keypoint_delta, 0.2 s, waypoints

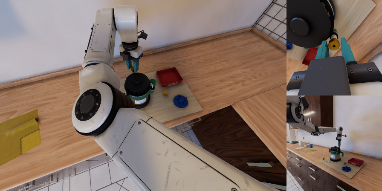R -54 402 415, 0 100 0, -86 0 51, 32. Base. Head -14 59. Camera 600, 0 86 52, 100 0 0

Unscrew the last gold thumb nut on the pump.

R501501499488501480511501521 B500500500 E500500
